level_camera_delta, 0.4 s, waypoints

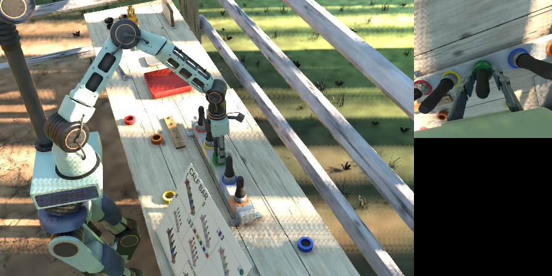R -13 1169 1260, 0 100 0, 27 0 -96, 47. Base. Camera 1268, -3 65 76, 100 5 0

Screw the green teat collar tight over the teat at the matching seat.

R500500500500498500511 B500500500
